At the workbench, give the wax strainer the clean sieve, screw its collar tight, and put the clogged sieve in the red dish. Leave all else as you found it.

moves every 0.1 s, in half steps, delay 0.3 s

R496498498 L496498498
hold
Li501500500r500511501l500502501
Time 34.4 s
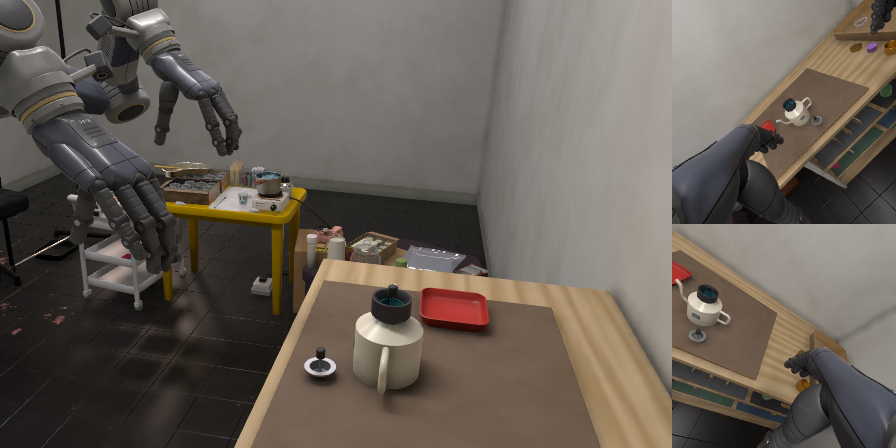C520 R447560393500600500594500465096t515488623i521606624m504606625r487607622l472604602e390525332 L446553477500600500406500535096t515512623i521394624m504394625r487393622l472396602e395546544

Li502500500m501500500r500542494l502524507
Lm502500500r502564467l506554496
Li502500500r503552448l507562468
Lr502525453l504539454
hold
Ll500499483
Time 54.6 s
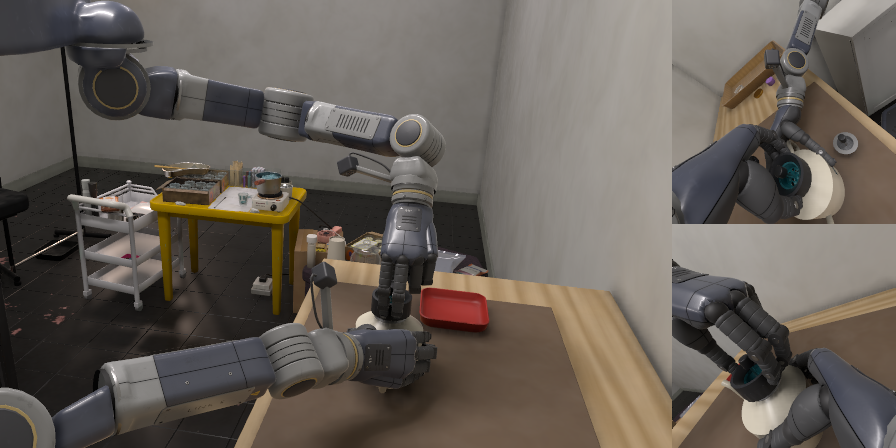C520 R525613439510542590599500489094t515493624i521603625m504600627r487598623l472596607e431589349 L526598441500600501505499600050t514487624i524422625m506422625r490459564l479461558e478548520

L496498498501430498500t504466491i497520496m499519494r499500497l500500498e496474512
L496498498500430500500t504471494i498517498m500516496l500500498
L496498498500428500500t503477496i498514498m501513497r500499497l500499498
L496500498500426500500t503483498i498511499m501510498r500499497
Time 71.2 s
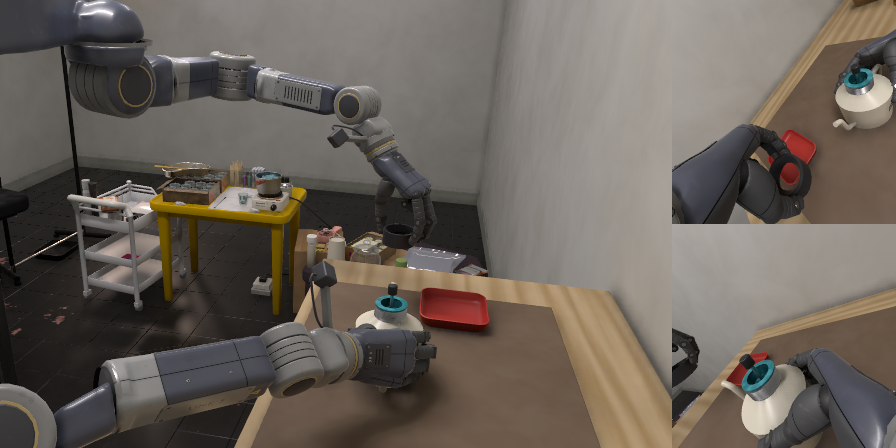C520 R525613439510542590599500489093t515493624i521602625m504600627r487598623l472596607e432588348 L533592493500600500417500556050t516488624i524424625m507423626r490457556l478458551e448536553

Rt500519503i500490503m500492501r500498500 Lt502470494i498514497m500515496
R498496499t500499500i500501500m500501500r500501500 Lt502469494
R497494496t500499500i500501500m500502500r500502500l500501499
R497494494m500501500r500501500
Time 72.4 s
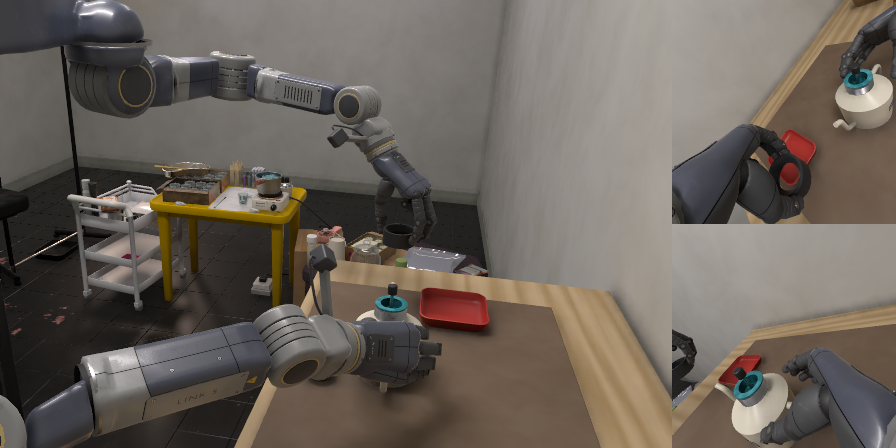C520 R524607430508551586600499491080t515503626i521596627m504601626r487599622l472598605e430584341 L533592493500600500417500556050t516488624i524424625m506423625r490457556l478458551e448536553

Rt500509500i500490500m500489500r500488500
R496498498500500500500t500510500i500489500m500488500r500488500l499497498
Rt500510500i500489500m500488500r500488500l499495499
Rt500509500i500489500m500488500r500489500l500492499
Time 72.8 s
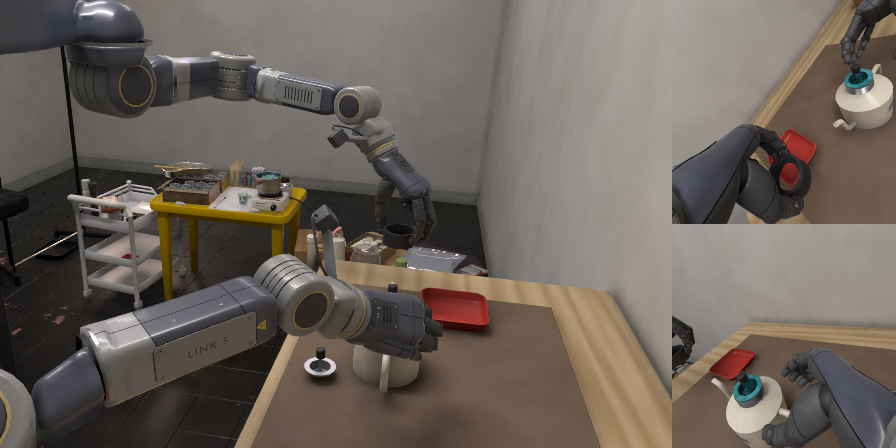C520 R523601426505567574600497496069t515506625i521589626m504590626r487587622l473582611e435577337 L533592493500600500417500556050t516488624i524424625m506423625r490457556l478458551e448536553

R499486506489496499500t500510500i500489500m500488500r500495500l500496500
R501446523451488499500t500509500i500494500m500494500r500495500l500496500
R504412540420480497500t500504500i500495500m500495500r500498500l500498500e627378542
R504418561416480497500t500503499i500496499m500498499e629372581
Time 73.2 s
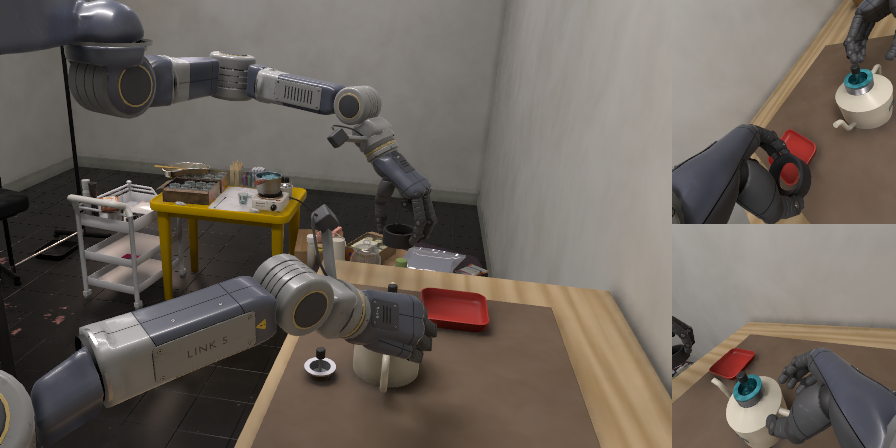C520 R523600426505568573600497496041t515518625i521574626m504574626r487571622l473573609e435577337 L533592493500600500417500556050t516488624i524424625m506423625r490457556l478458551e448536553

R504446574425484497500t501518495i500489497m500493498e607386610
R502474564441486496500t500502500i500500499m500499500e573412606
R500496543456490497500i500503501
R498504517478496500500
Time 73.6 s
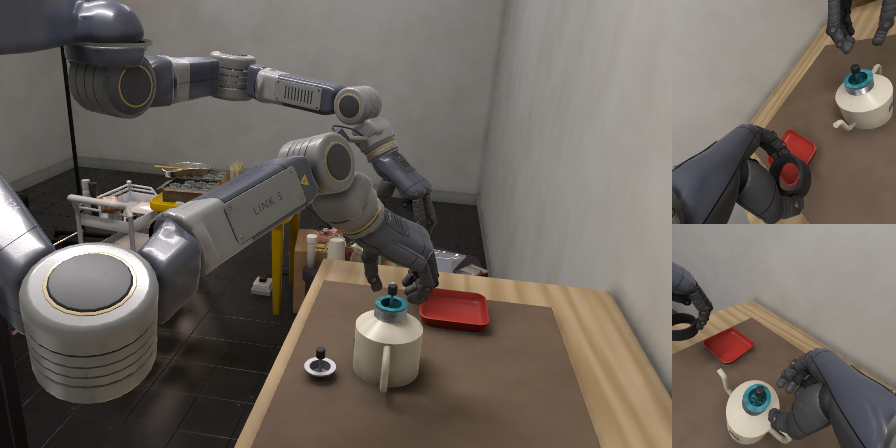C520 R525586435499596527599497512027t515525624i521566625m504568625r487568622l473570609e457555346 L533592493500600500417500556050t516488624i524424625m506423625r490457556l478458551e448536553

R497502501494498499500
hold
hold
Lt501471495
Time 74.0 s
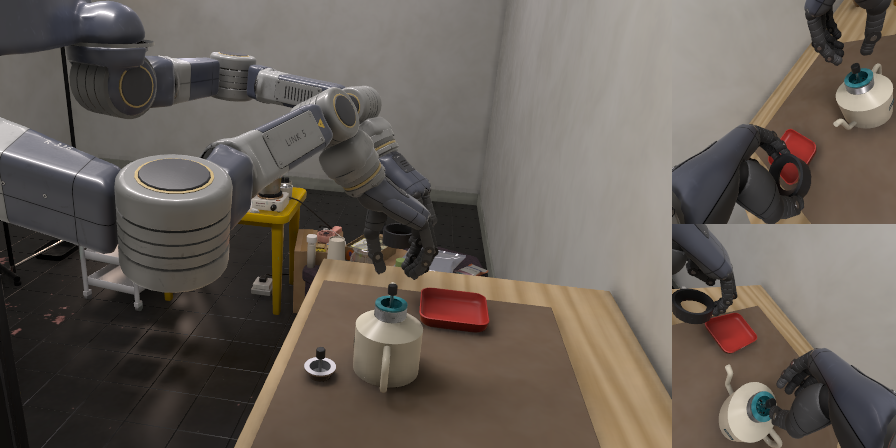C520 R525585442499600500598501518025t515527624i521567626m504567625r487568622l473570609e468542364 L533592493500600500417500556050t516488624i524424625m506423625r490457556l478458551e448536553

hold
R496508500
R496526498
R499534497t500506500i500494500m500494500r500495500l500495500
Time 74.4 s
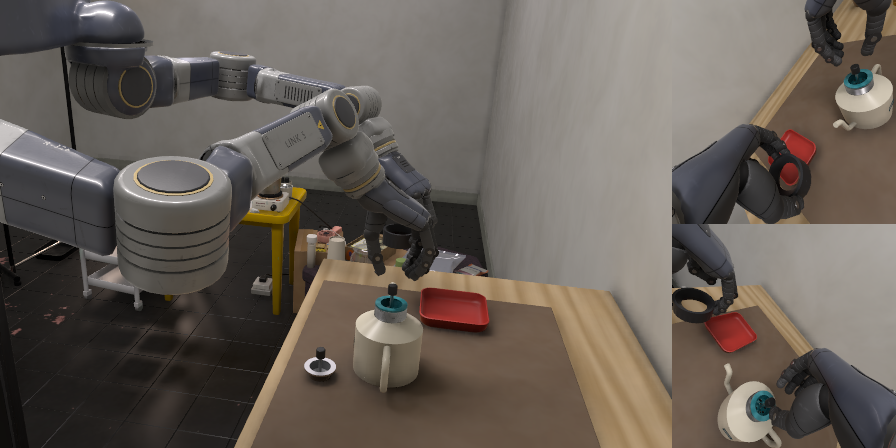C520 R525585442500600500598500518025t515527625i521567626m504567626r487568622l473570609e468542364 L533592493500600500417500556050t515488624i523424625m506423625r490457556l478458551e448536553

R499530497 Lt502470494
R496520498i500494500m500494500r500494500l500495500
R496510498m500498500r500494500l500494500 Lt502469493
R496504498t500505499i500496499m500498499r500492500l500492500
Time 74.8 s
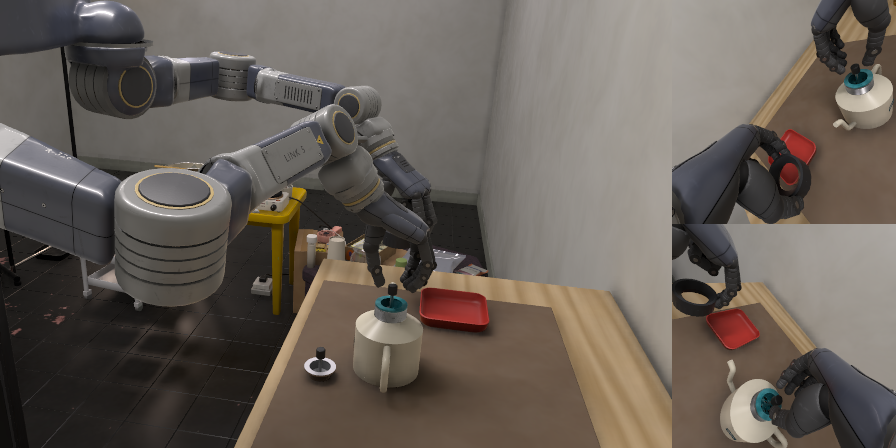C520 R525591442500600500598500518020t515529625i521565626m504564626r487566622l472568609e468545364 L533592493500600500417500556050t515488625i523424625m506423625r490457556l478458551e448536553

Rt500503500i500495500m500496500r500497500l500497500
Rt500504500i500494500m500495500r500494500l500495500
Rt500499500i500495500m500495500r500494500l500495500 Lt502471495
Rt500504499i500498499m500500499r500496500
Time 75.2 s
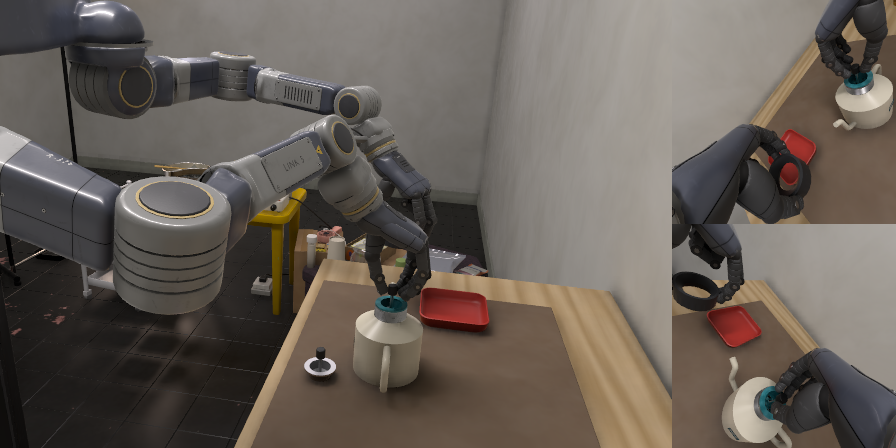C520 R525593442500600500598500518010t515534624i521559625m504560625r487558622l472560609e467547364 L533592493500600500417500556050t515488624i524424625m506423625r490457556l478458551e448536553

Rt501512496i500496498m500499499 Lt502473495i498513498m500514496
Rt502519493i499494497m500498498 Lt502474495i498512498m500513496
Rt501512496i499495498 Lt502475496
R498492499t501509497 Lt502474496
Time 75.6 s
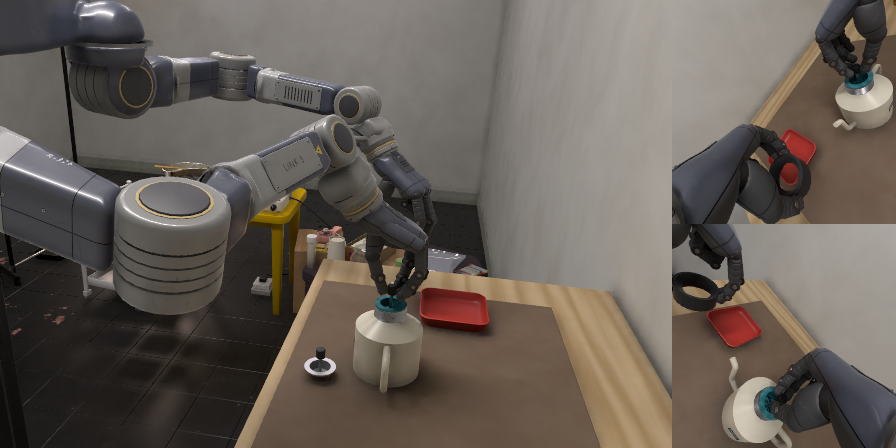C520 R525593442500600500598500518007t515534625i521556626m504557625r487552622l472555609e467547364 L533592493500600500417500556050t515488625i523424625m506423625r490457556l478458551e448536553

R499480497t501507498m501495498 Lt501471495i499514498m500514496
R508470506i500494498 Lt501470494m500515496
R526470523e512474533 Lt502468493i499515497
R545496539 Lm500515495
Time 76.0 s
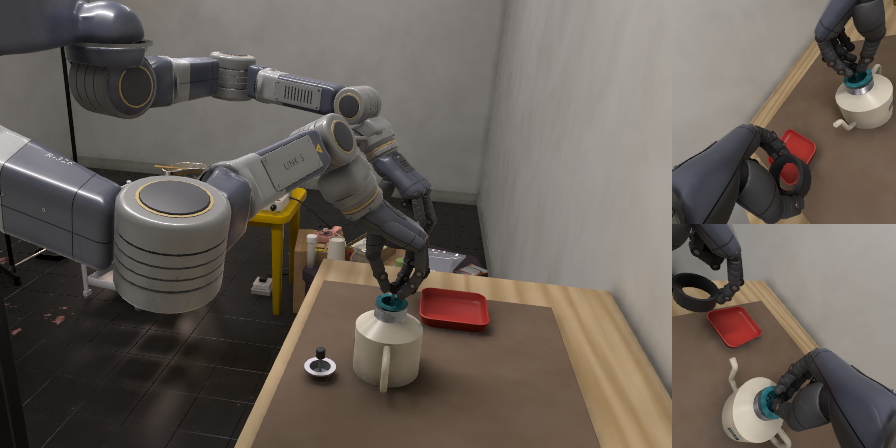C520 R525592442500600500598500518005t515538623i521557625m503559625r487553622l472554609e467547364 L533592493500600500417500556050t516488625i523424625m506423625r490457556l478458551e448536553

R561538552 Lt502469494
R564572554t500510497 Lt501470494i498514497
R556584548t500511496i499493497
R541580533t501513495 Lt501472495i498512498m500513497
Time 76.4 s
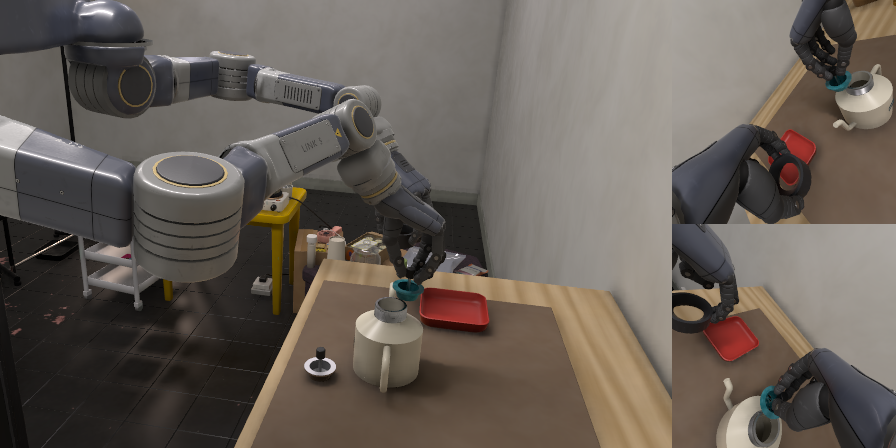C520 R533590448500600500598501518005t516537624i522556625m504558625r487553622l472554609e470543371 L533592493500600500417500556050t516488624i524424625m506423625r490457556l478458551e448536553

R524566519t501513495i499492497m500494497
R510544507 Lt501473495
R502520501 Lm500513496
Rt500510497i499493498
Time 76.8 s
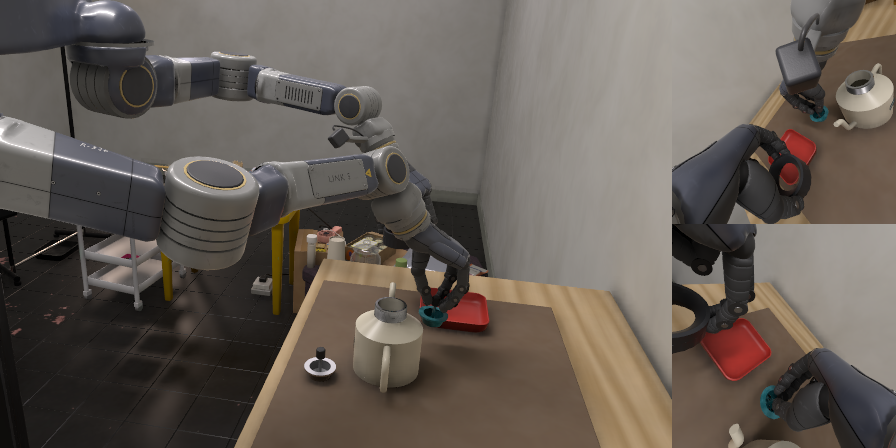C520 R545607458499600499598501519004t516538623i521556625m504559626r487553622l472554609e469549390 L533592493500600500417500556050t515488625i523424625m506423625r490457556l478458551e448536553

Rt500507498i499495498m501495498
hold
hold
hold
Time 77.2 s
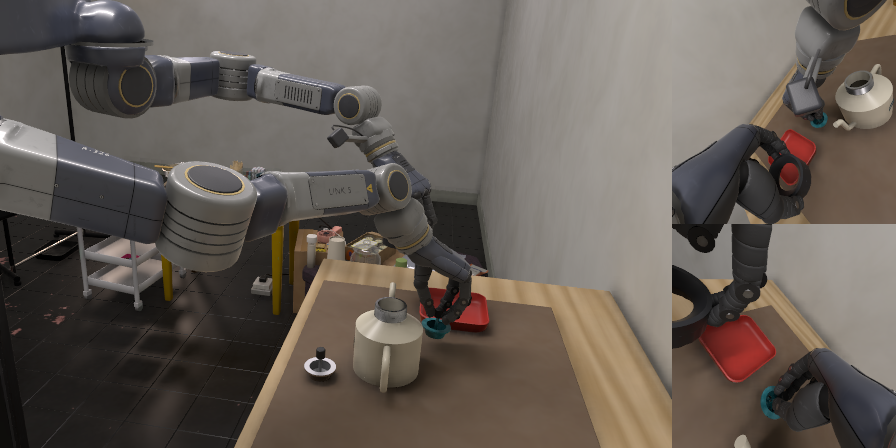C520 R546612459500600500598500518004t515538623i521556625m503558625r487553622l472554609e468551394 L533592493500600500417500556050t515488624i523424625m506423625r490457556l478458551e448536553

R496498495
hold
hold
hold
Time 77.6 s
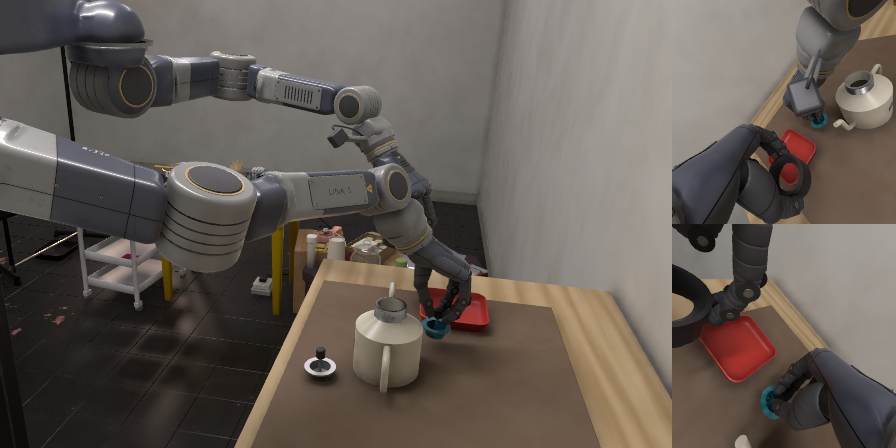C520 R546612459500600500598500518005t515537624i521556625m504558625r487553622l472554609e468552394 L533592493500600500417500556050t515488624i523424625m506423625r490457556l478458551e448536553

R496512498
R496524498e495506509
R496524498e497502510
R496516498t500506498i500497499m500497498e497506510
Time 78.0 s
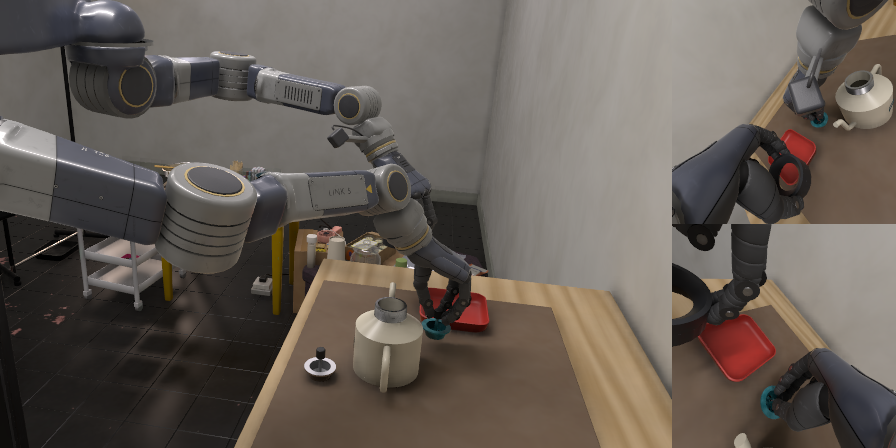C520 R546612459500600500598500518005t515537624i521556625m504558625r487553622l472554609e468552394 L533592493500600500417500556050t515488624i523424625m506423625r490457556l478458551e448536553

R496510498t500502499i500499499m500499499e496506507
R496506498t500499500i500501500m500501500r500501500l500501500
Rt500498500i500502500m500502500r500503500l500503500
Rt500497500i500503500m500503500r500504500l500504500
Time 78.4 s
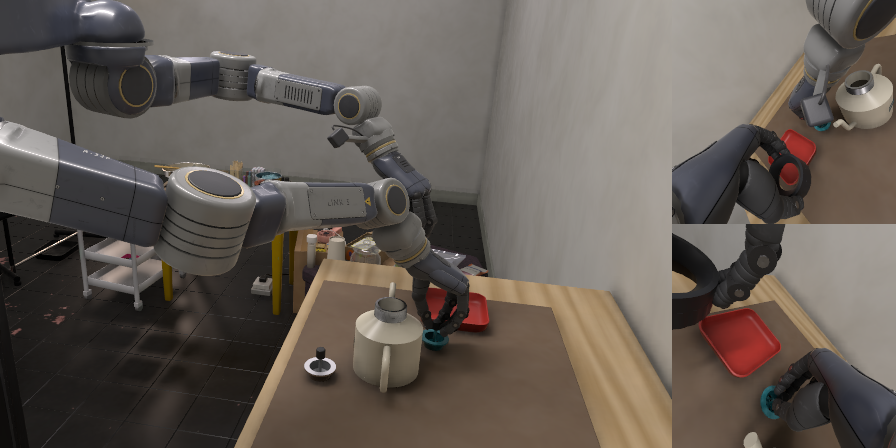C520 R546617459500600500598500518005t515537624i521556625m504558625r487553622l472554609e467553395 L533592493500600500417500556050t515488624i523424625m506423625r490457556l478458551e448536553

R497498496t500496500i500504500m500504500r500505500l500505500
Rt500492500i500509500m500507500r501508499l500511500
Rr500509500l500510500
Rt500494500r500509500l500509500
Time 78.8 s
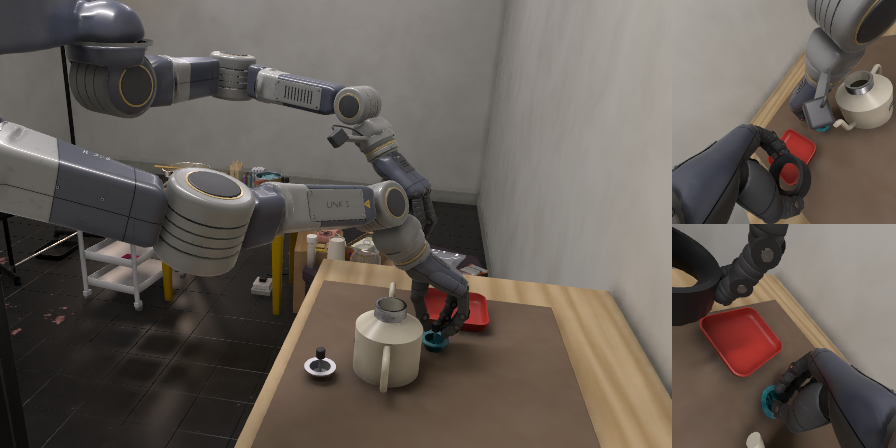C520 R546618459500600500598500519010t515535624i521559625m503561625r487556622l472558609e467553395 L533592493500600500417500556050t515488624i523424625m506423625r490457556l478458551e448536553

hold
R496484498501506498500m501500500
R496464498501516498500
R493438496500526500500
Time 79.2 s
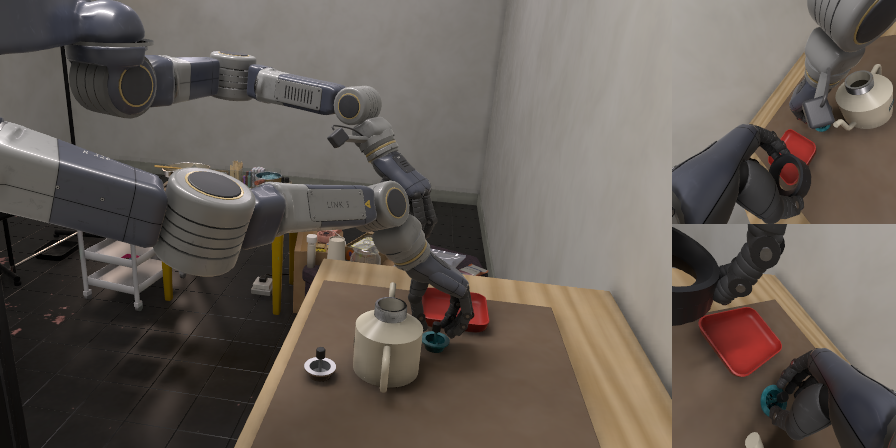C520 R546618459500600500598500518024t515528624i521567625m503567625r487565622l472568609e467553395 L533592493500600500417500556050t515488624i523424625m506423625r490457556l478458551e448536553

R485418494500534500500
R472410485500536500500
R456412477500538500500e510456481
R436430467499538502500
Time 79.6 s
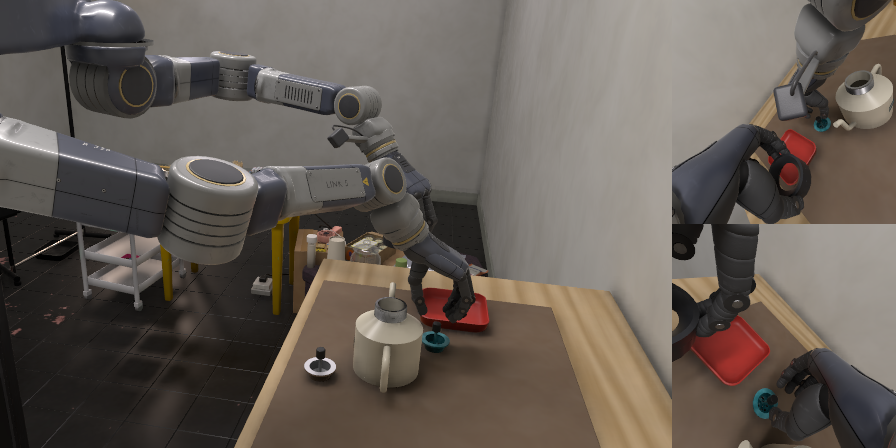C520 R545608458500600500600500504026t515526624i521567625m504567625r487568622l472570609e468550395 L533592493500600500417500556050t515488624i523424625m506423625r490457556l478458551e448536553

R419454457499538502500
R408480452501538503500
R403504452501538503500e499514463
R407526453499538502500e496524473
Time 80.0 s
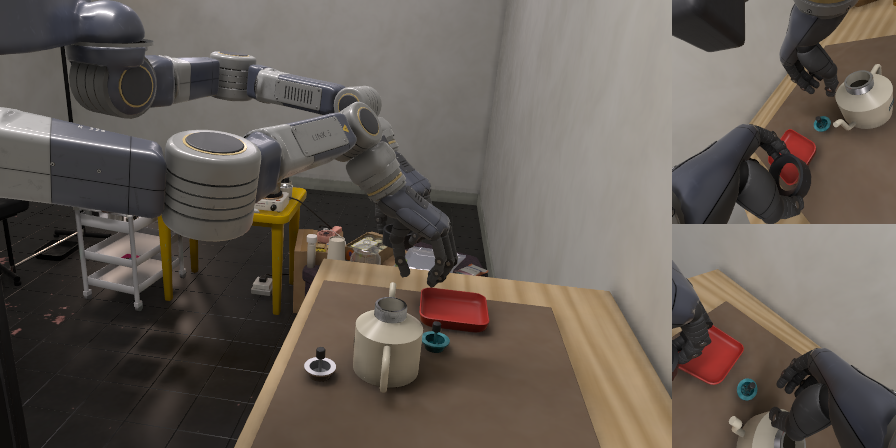C520 R534592453501600500597499475026t515526624i521567625m504567625r487568622l472570609e470542390 L533592493500600500417500556050t515488624i523424625m506423625r490457556l478458551e448536553

R411542455499538502500e494532481
R419554460499538502500
R430564466499538502500
R448564475499534502500
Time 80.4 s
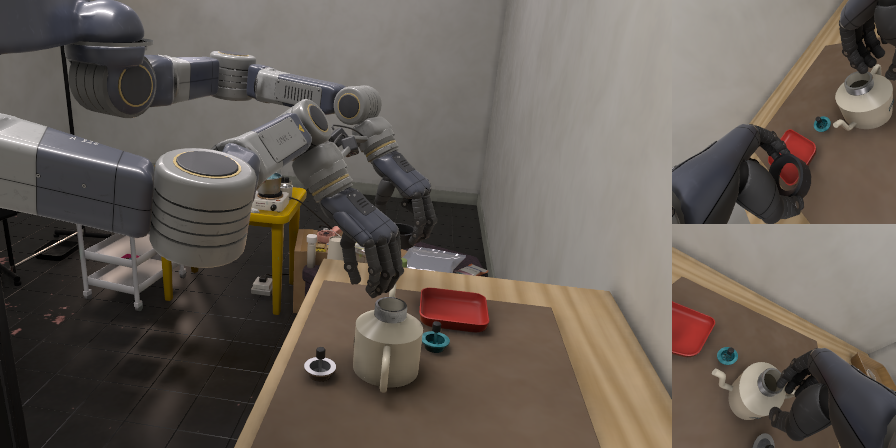C520 R514594443501600501585499448026t515526624i521567625m504567625r487568622l472570609e470544381 L533592493500600500417500556050t515488624i523424625m506423625r490457556l478458551e448536553

R470554484499526502500
R486534493499516502500
hold
Lt502473495m500514496
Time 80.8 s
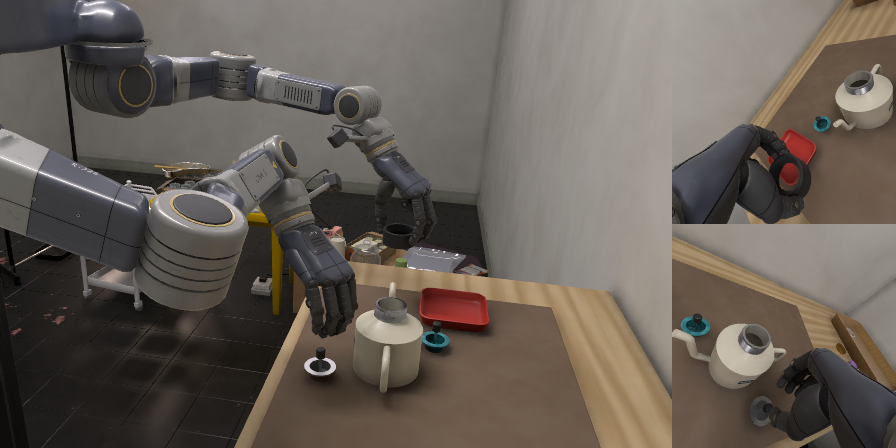C520 R502605437501600500570500429026t515526624i521567625m504567625r487568622l472570609e468554379 L533592493500600500417500556050t515488624i523424625m506423625r490457556l478458551e448536553

hold
R496500498
R498512499e500500500
R498530499m500499500r500498500l500498500e497506501
R498534499t500509500i500491500m500495500r500495500l500495500
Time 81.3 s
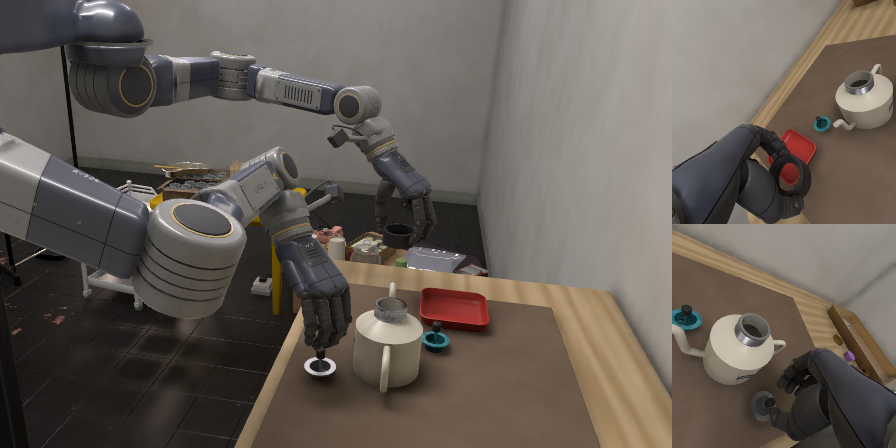C520 R501610436500600500565500424026t515526624i521567625m504567625r487568622l472570609e467557381 L533592493500600500417500556050t515488624i523424625m506423625r490457556l478458551e448536553

R498528499r500495500
R499518497t500503500i500496500m500495500r500495500l501495500
R498510499t500503500i500496500m500495500r500495500l501495500
R496504498t500502500i500496500m500495500r500495500l500495500
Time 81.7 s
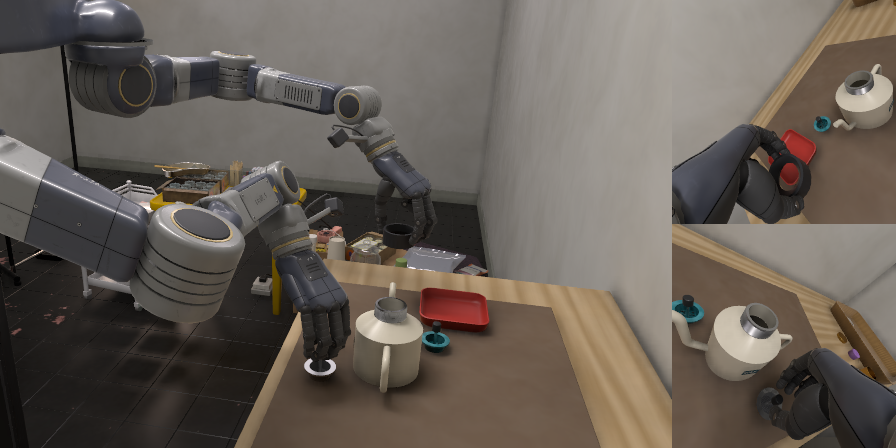C520 R501615436500600500565500424024t515527624i521566625m504566625r487566622l472568609e466559381 L533592493500600500417500556050t515488625i523424625m506423625r490457556l478458551e448536553

Rm500495500r500495500l500495500
Rt500503500i500495500m500495500r500495500l500495500
Rt500498500i500501500m500497500r500495500l500495500
Rt500505499i499498499m500499499r500495500l500495500
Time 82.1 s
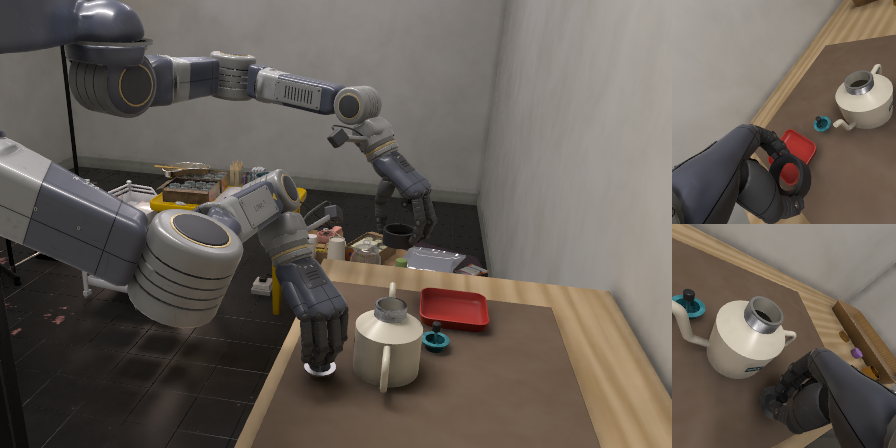C520 R501618436500600500565500424009t515534624i521557625m504559625r487559622l472561609e466560381 L533592493500600500417500556050t515488625i523424625m506423625r490457556l478458551e448536553

Rt501512496i499495497m500499498r500497500l500497500
Rt501515495i499493497m500498498
Rt501510496i500494498
R499490497500490500500t501509497m500496498r500499500l500499500
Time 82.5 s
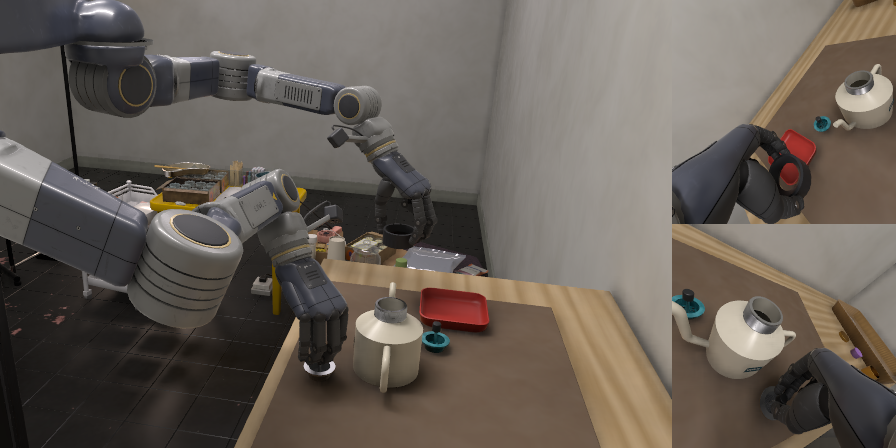C520 R501618436500600500565500424008t515534624i521556625m504557626r487553622l472555609e466560381 L533592493500600500417500556050t515488625i523424625m506423625r490457556l478458551e448536553

R499480497500478500500i500493498m500495498
R503460499500464500500
R510442503500454500500e511458461
R524426506500448500500e512446459
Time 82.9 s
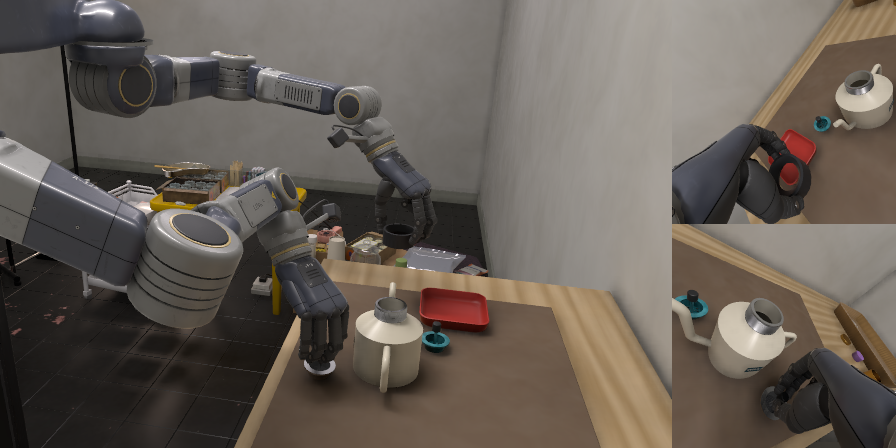C520 R501617436500600500569500428005t515537623i521556625m504558625r487552622l472554609e466560380 L533592493500600500417500556050t515488625i523424625m506423625r490457556l478458551e448536553

R537416508502446501500t501510497e509446462
R549416510502448501500e506448467
R558420515500448500500t501511497i499494498m501495498e503452472
R562432515500446500500e501462480
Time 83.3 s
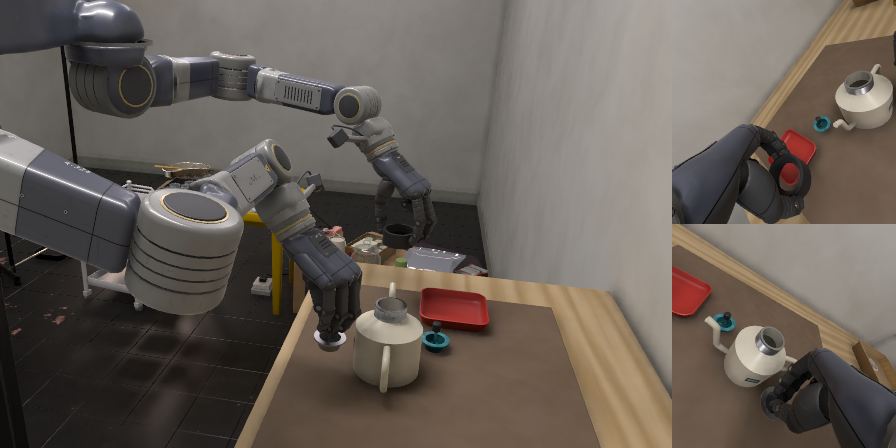C520 R505603437500600500590500457005t515537623i521555625m504558625r487551622l472553609e468552372 L533592493500600500417500556050t515488625i523424625m506423625r490457556l478458551e448536553

R565446514501446498500t501512496i499493497e499474484
R551476511501454498500t501513495i499492497m500494497e499488488
R531506505501466498500
R513516500501480498500
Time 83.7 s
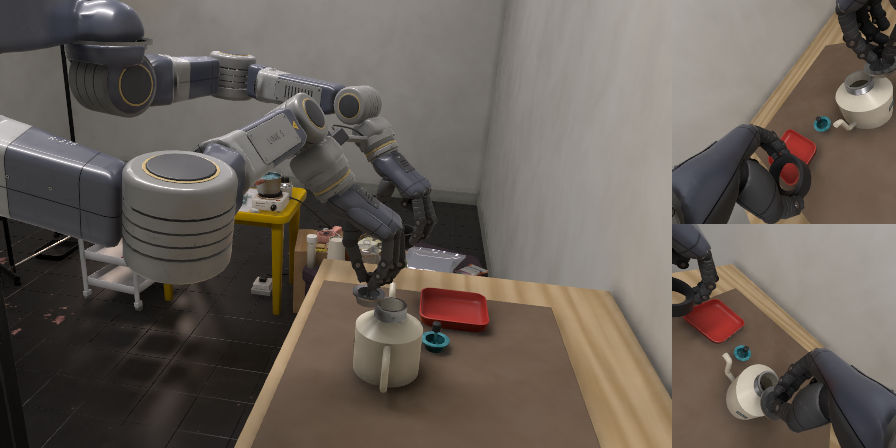C520 R517588440499600500600501491005t515537624i521555625m504558625r487551622l472553609e469541366 L533592493500600500417500556050t515488625i523424625m506423625r490457556l478458551e448536553

R503508499
hold
hold
hold
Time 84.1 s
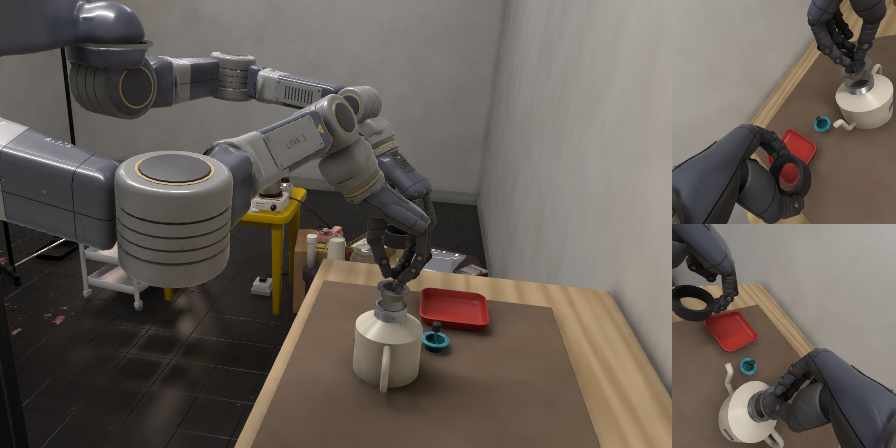C520 R525587442500600500598500518004t515538623i521555625m503558625r487551622l472553609e468541364 L533592493500600500417500556050t515488625i523424625m506423625r490457556l478458551e448536553

R497502501
R496506503502498501500
R496512503
R496516498
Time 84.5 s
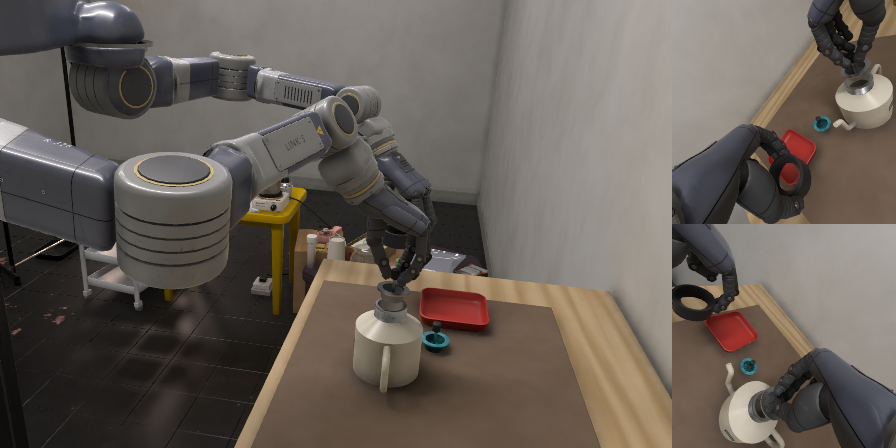C520 R525587442500600500598500518004t515538623i521555625m503558625r487551622l472553609e468541364 L533592493500600500417500556050t515488625i523424625m506423625r490457556l478458551e448536553

R496520498
R496522498t500509497i499494498m501495498
R498514499t500503499i500498499m500498499
R499506497t500499500i500501500m500501500r500501500l500501500
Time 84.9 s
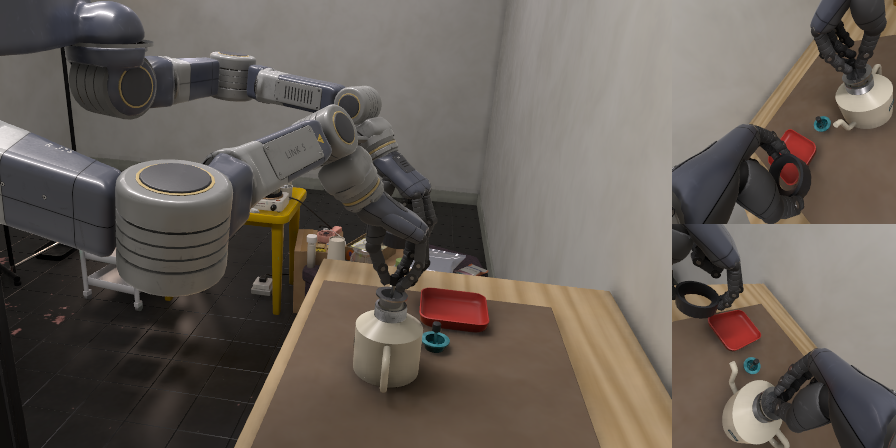C520 R525591443500600501598500519004t515538623i521555625m503558625r487551622l472553609e468543364 L533592493500600500417500556050t515488625i523424625m506423625r490457556l478458551e448536553

Rt500498500i500502500m500502500r500503500l500503500
Rt500498500i500504500m500504500r500504500l500504500
Rt500497500i500505500m500505500r500505500l500505500
R496500498t500491500i500510500m500507500r500514500l500513500
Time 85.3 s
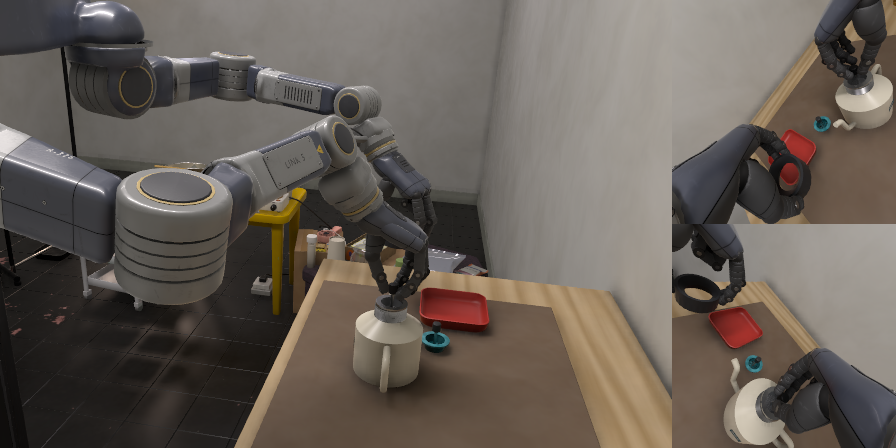C520 R525594443500600501598500519007t515535624i521556625m503559625r487552622l472553609e468545364 L533592493500600500417500556050t515488625i523424625m506423625r490457556l478458551e448536553

Rr500512500l500512500
Rt500495500r500510500l500510500
Rt500498501m500502500
R497484496513504500500t500491501i500509500m500509500r500510500l500510500 L496494491500486500500
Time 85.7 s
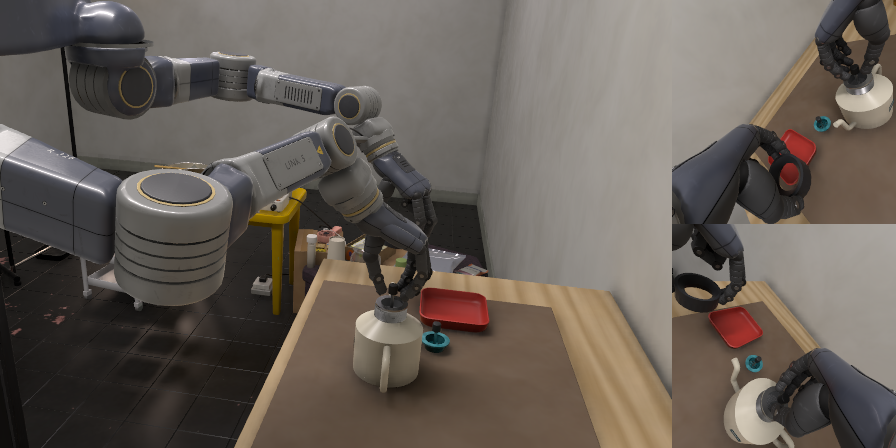C520 R525594443500600501598500519020t515530624i521563625m503565625r487561622l472563609e468545364 L533592493500600500417500556050t515488625i523424625m506423625r490457556l478458551e448536553

R497472492531506501500t500483500i500518500m501517500r500516500l500518500 L495490484500468500500
R497482471545508501500t500476500i500524500m501522500r500523500l499522498e467536433 L493484469500452500500e520474488
R495500450554512504500t500473500i500526500m500523501r501519500l500520496e445560415 L491480457500442500500
R494520438561512505500t501479500i500519500m500522500r500520499l501515494e421588413 L491476448500436500500
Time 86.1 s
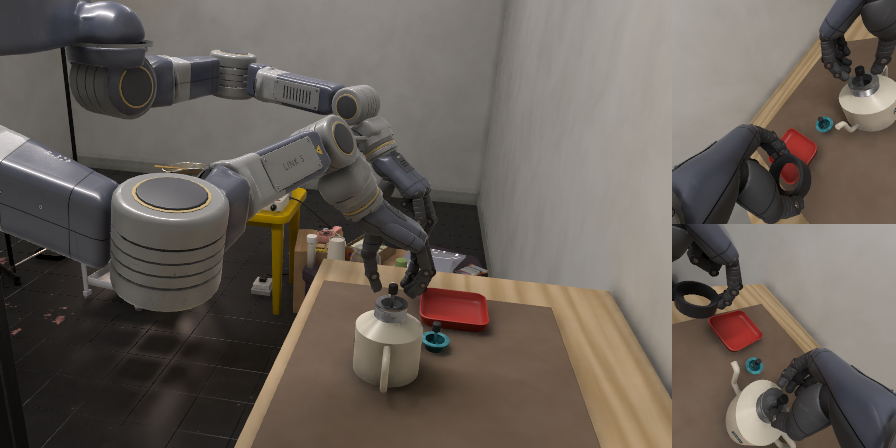C520 R525592443500600508599499517034t515522625i521571625m503572625r487572622l472574610e467545363 L533592492500600500413500550050t515488625i523424625m506423625r490457556l478458551e448535553

R495544436565512505500t500487499i500510500l501510496e401610430 L490472438500430500500
R495560445568514504500i500505499r500510500l500506497e391614454 L489468431500428500500
R494568461568514504500r500505500e394606483 L489470426500428500500
R496566478566514503500e412588508 L487472426500426500500
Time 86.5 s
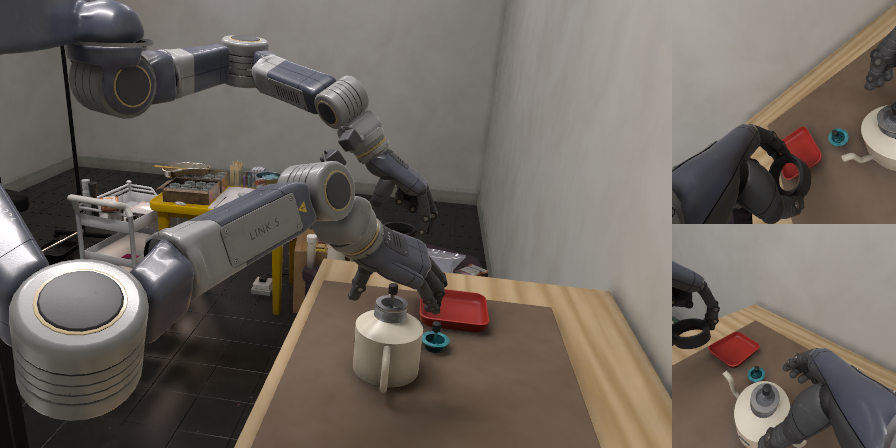C520 R525593434499588548600496508094t515492624i521601625m504600626r488598622l472598605e455559345 L531588482500600500400500507050t515488625i523424625m506423625r490457556l478458551e455528549

R498550499555512502500 L486474423500424500500
R499530511538510502500 L485480420500424500500
R499514511518506500500 L485490417499424502500e555484357
L484502419501424503500e535462351
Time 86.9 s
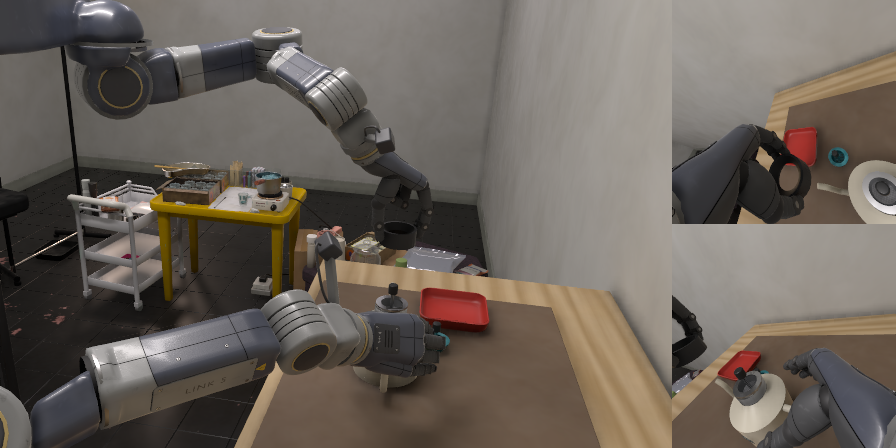C520 R524605428503557582600498497096t515490623i521602625m504604625r487605622l472603603e433582340 L530582468500600500408500460050t515488625i523424625m506423625r490457556l478458551e474522530

L484518426502424501500e518468358
L487536439500424500500e506486372
L494548465499424497500e501510399
L498550487499430497500e500534430
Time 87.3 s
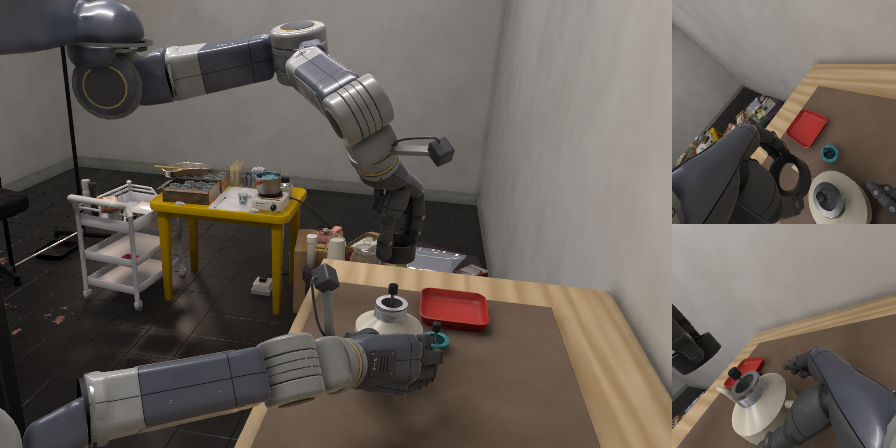C520 R525609430507542591600500492096t515490623i521602625m504604625r487605622l472603603e427589345 L526581449499600500452500412050t515488625i523424625m506423625r490457556l478458551e486518500

L500540500498444499500
L498524504498460499500
L496510503500480500500
L497502501
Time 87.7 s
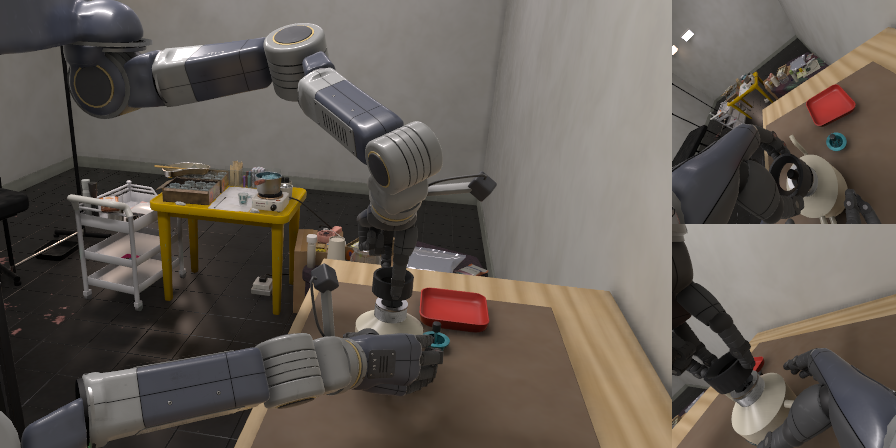C520 R524609430507542590600500492096t515490623i521602625m504604625r487605622l472603603e427589345 L525591441500600501505501400050t515488625i523424625m506423625r490457556l478458551e486520478

hold
hold
L499498502498500499500
hold
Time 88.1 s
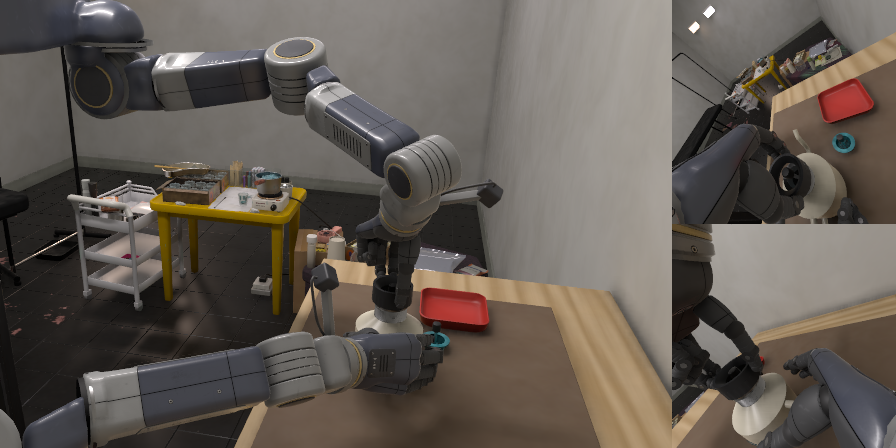C520 R524609430507542590600500492096t515490623i521602625m504604625r487605622l472603603e427589345 L526593442500600501519501402050t515488625i523424625m506423625r490457556l478458551e487524474

R498498504
R497498505
R498498504
L496500503
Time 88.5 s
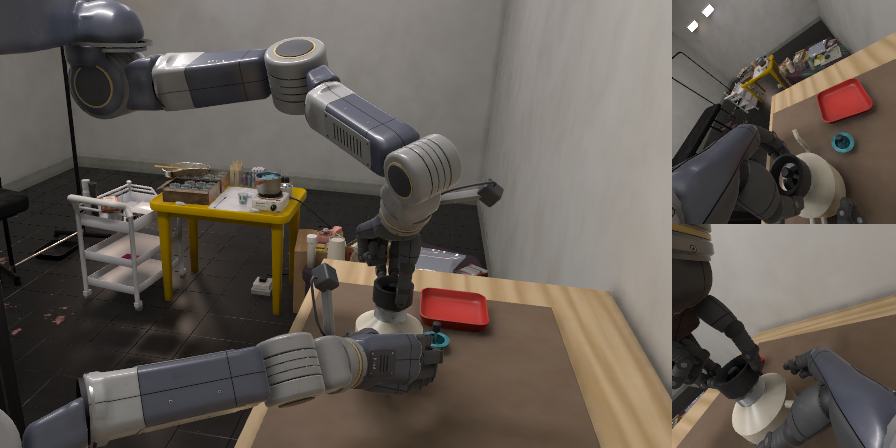C520 R524609430507542590600500492096t515490623i521602625m504604625r487605622l472603603e427589345 L526593441500600500519500402050t515488625i523424625m506423625r490457556l478458551e487524475

hold
hold
Rt500498500i500503499m500502500r500502500l500501499
L498502504
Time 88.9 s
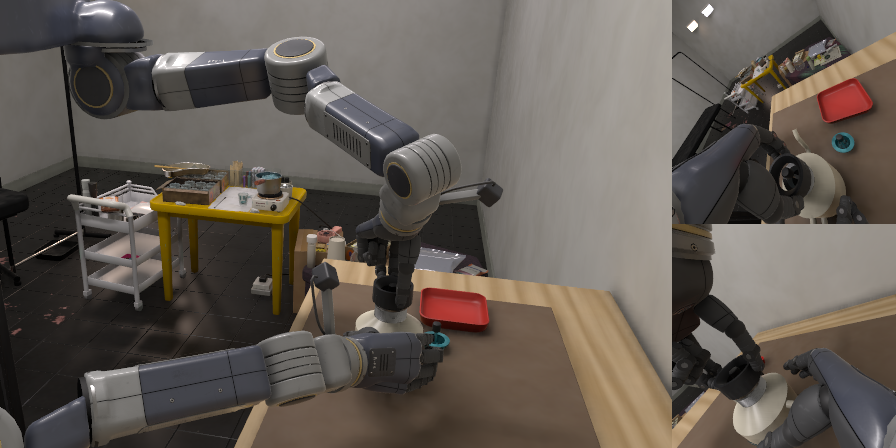C520 R525609430507542590600500492096t515490623i521602625m504604625r487605622l472603603e428589345 L526593442501600500519500402050t515488625i523424625m506423625r490457556l478458551e487524475

R497504514i500503499 L498510504
R498514533 L498518504
R500518543500502500500 L496518503
R502518544e522496518 L496514503
R499512531500502500500 L497508501
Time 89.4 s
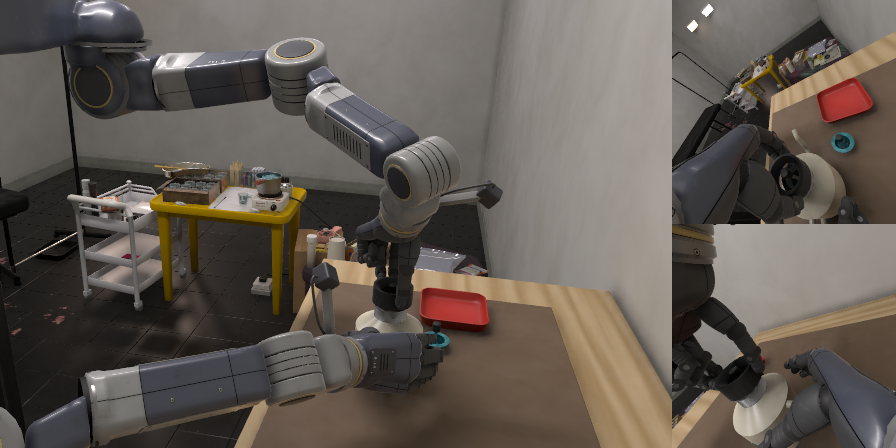C520 R524609431507542590600500492096t515488623i521605625m504606625r487607622l472601604e428589346 L526594442501600500519500402050t515488625i523424625m506423625r490457556l478458551e487525475

R499504515 Lt501472495
R497504510t501503501 Lt501471494i499514497
hold
Rt502505502 L498502499499500502500
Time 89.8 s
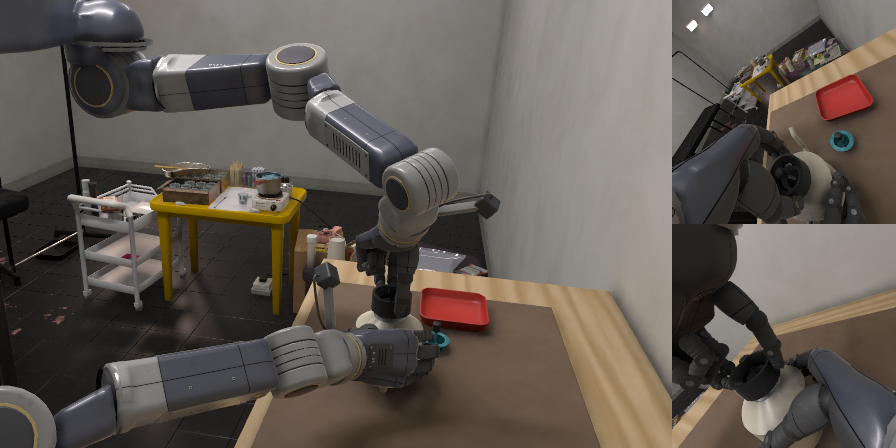C520 R525613439508542590600500491096t514485622i521606624m504606625r487607622l472601604e431589349 L526597442501600500519500402050t515488624i523424625m506423625r490457556l478458551e487527475

Rt501506503m500495500r500494500l500495503 Lt501470494m500516495
Rm500488500r500488500
Rt500504502r500488500
Rt500514503i500492502m500500501r500499500l500502499
